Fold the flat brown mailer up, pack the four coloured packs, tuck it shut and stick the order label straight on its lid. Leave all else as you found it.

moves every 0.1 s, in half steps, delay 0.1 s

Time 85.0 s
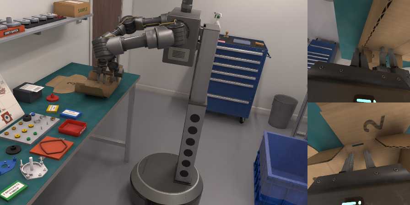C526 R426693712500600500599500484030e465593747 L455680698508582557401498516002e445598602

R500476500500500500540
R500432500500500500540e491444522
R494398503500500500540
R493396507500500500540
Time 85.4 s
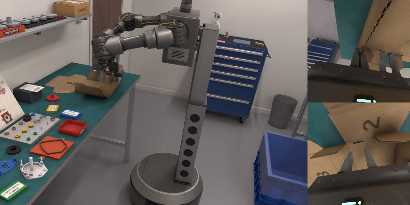C526 R426685712500600500599500484043e464588749 L455680698509582557401499516002e445598602

R468422525500500500540 L503510500
R441456543499500499536
R431506550
R438546543
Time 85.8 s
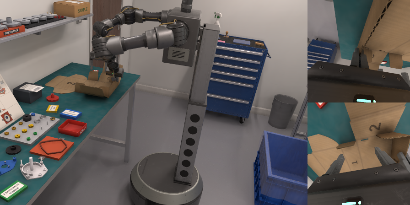C526 R418671718500600500599500484100e464577751 L455680698508582557401498516002e445598602

R464580526
R487592510501500501500
R506568500
R514528497
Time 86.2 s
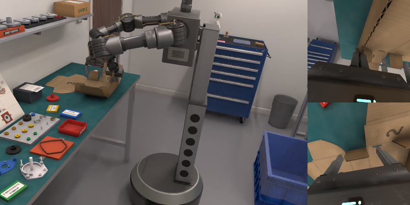C526 R412686722501600500599499484100e464588742 L455680698508582557401499516002e445598602

R514496497
R514482497
R518474496
R524470496
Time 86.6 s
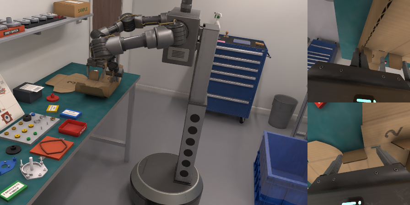C526 R414685722499600500599501484101e464589745 L455680698509582557401499517002e445598602

R531470495
R537470495e501470535
R544474494e504470535
R548480492
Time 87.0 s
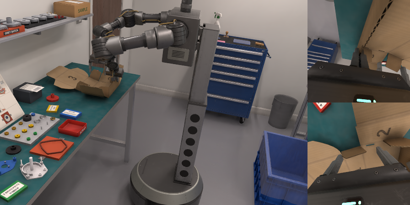C526 R419678721498600500599502484102e464583753 L455680698510582557401500517002e445598602

R553488491
R551492492
R553498491
R554504490
